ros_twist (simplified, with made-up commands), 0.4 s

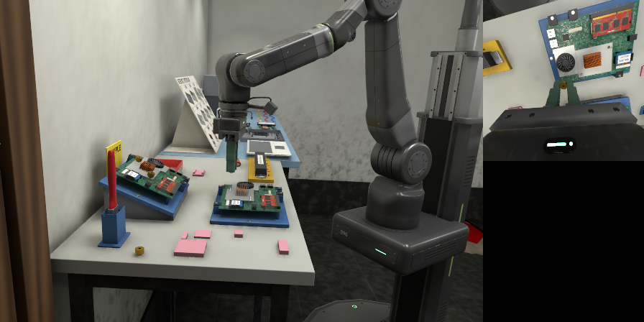R 526 -129 80, 0 -1 -100, 65 76 -1, 13. Camera 988 629 309, -53 -82 -24, -84 53 4

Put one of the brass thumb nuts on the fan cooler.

twist: {linear: {x: 0.050, y: 0.081, z: -0.030}, angular: {x: 0.00, y: 0.00, z: 0.71}}
gripper: {position: 0.000}
